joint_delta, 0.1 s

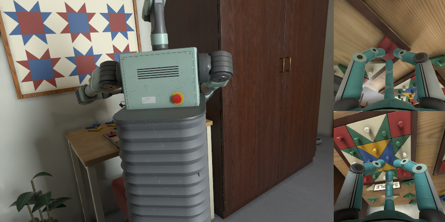R joints 61 -7 -48 73 152 161 76, 524 58 99, 0 0 -100, 0 100 0, 22, tips 0 -19 146, 16 9 146, -16 9 146. L joints 61 50 -68 108 -147 116 38, 462 275 45, 0 0 -100, 92 40 0, 22, tips 0 19 147, 17 -10 147, -16 -10 146. Torso joints 324. Base. Camera -844 -152 462, 95 16 -26, 15 -99 -9

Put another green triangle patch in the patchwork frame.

R500500501499500499500501t500500500i500500500m500500500 L565442478410513521437499t500500500i500500500m500500500 B500500500
